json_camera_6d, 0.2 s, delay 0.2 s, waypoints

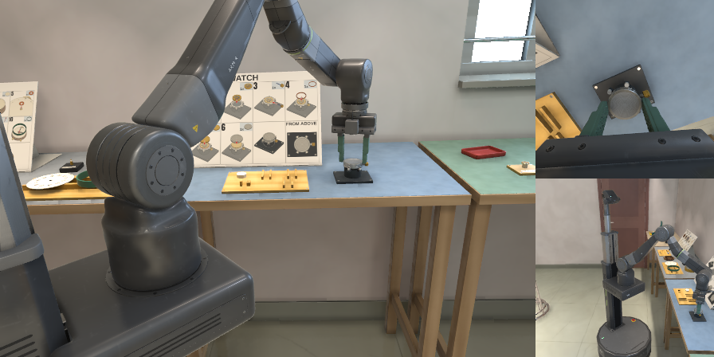R 234 -57 1076, 5 93 36, 93 9 -35, 52. Base. Camera 403, -4 -93 -36
{"arm": {"position": [0.234, -0.057, 1.076], "rotation": [0.359, -0.348, 0.866, 0.932, 0.086, -0.351], "gripper": 0.052}, "base": [0.000, 0.000, 0.000]}

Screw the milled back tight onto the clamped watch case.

{"arm": {"position": [0.233, -0.057, 1.075], "rotation": [0.392, -0.345, 0.852, 0.919, 0.101, -0.382], "gripper": 0.061}, "base": [0.000, 0.000, 0.000]}
